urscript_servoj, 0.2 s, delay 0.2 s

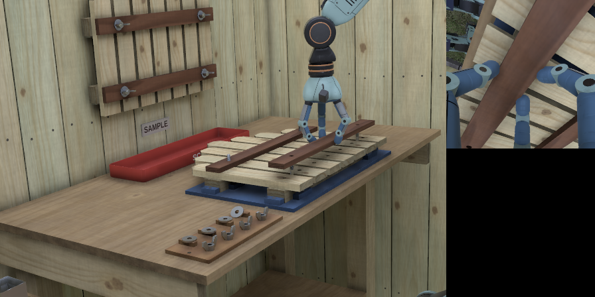R joints -20 2 124 -4 45 31, 320 122 98, -2 0 -100, 99 -13 -2, 44, tips 0 -35 147, 22 17 145, -23 17 145. Torso joints 167. Base. Camera -215 1596 467, 47 -85 -24, -88 -47 -6
servoj([-0.3515, 0.0289, 2.1619, -0.0764, 0.7918, 0.5353])
rq_move(176)
set_thumb([0.000, -0.035, 0.147])
set_index([0.022, 0.017, 0.145])
set_middle([-0.023, 0.017, 0.145])
set_torso([0.167])
set_base([0.000, 0.000, 0.0000])

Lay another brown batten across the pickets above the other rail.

servoj([-0.3503, 0.0374, 2.1614, -0.0765, 0.7835, 0.5344])
rq_move(202)
set_thumb([0.000, -0.024, 0.144])
set_index([0.018, 0.010, 0.143])
set_middle([-0.019, 0.010, 0.143])
